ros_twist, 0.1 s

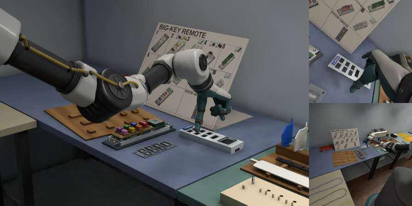R 519 -654 61, 0 -1 -100, 76 -65 1, 72, tips 15 -12 123, 15 106 124, 6 44 74, -10 40 66, -21 39 60. Base. Camera -866 -582 582, 95 6 -32, 6 -100 -1

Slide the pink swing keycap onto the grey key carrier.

twist: {linear: {x: 0.004, y: 0.014, z: 0.029}, angular: {x: 0.00, y: 0.00, z: 0.00}}
gripper: {position: 0.072}
thumb: {thumb_x: 0.000, thumb_y: 0.000, thumb_z: 0.000}
index: {index_x: 0.000, index_y: 0.000, index_z: 0.000}
middle: {middle_x: 0.000, middle_y: 0.000, middle_z: 0.000}
ring: {ring_x: 0.000, ring_y: 0.000, ring_z: 0.000}
little: {little_x: 0.000, little_y: 0.000, little_z: 0.000}
cmd_vel: {linear: {x: 0.000, y: 0.000}, angular: {z: 0.00}}
